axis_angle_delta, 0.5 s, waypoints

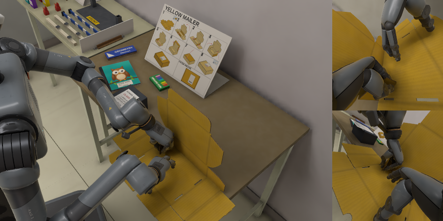R 446 -252 857, 8 10 -99, 75 65 12, 96, tips 17 -12 122, 29 106 123, 6 107 125, -18 107 121. L 518 -140 842, 12 10 -99, -67 74 -1, 0, tips 18 -31 123, 23 -46 123, 6 -45 123, -14 -43 54. Base. Camera 231 -826 1833, 28 64 -72, 92 -40 0

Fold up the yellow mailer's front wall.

right position: -4.3 -1.1 0.4; rotation: 0.29 -0.18 0.94 21.1; thumb: 0.0 0.0 0.1; index: 0.0 0.0 0.0; middle: 0.0 0.0 0.0; ring: 0.0 0.0 0.0
left position: 0.1 0.4 -1.1; rotation: -0.27 0.85 0.46 0.9; gripper: 0.0; thumb: 0.1 -1.1 -0.3; index: 0.0 0.5 -0.2; middle: 0.0 0.4 -0.3; ring: 0.0 0.0 0.2
